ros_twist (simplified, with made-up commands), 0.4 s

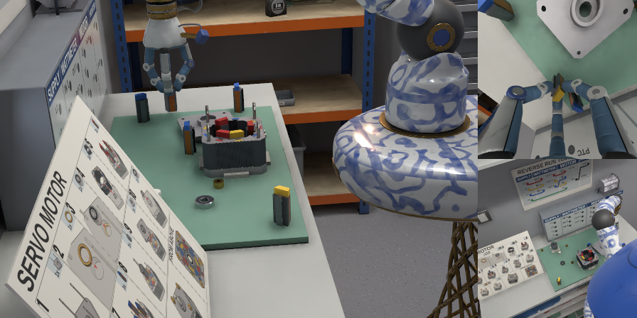R 523 -242 81, 0 1 -100, 89 46 0, 17, tips 0 -16 146, 15 8 146, -15 9 146. Base. Camera 451 1180 583, -4 -90 -43, -100 7 -5

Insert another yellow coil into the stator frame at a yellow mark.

twist: {linear: {x: -0.016, y: 0.042, z: 0.187}, angular: {x: -0.01, y: -0.01, z: 1.05}}
gripper: {position: 0.002}
thumb: {thumb_x: 0.000, thumb_y: 0.005, thumb_z: -0.002}
index: {index_x: -0.009, index_y: -0.005, index_z: -0.005}
middle: {middle_x: 0.006, middle_y: -0.005, middle_z: -0.004}
cmd_vel: {linear: {x: 0.000, y: 0.000}, angular: {z: 0.000}}
